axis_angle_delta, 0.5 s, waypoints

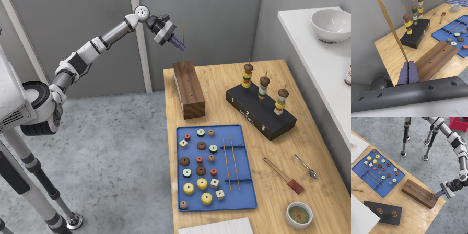R 892 152 209, 47 -67 -57, -82 -58 1, 3. Base. Camera 277 -837 1044, 33 58 -74, 84 -54 -5

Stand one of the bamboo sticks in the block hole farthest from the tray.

position: 0.0 0.0 -5.9; rotation: 0.86 0.44 0.26 0.1; gripper: 1.8
base: 0.0 0.0 0.0
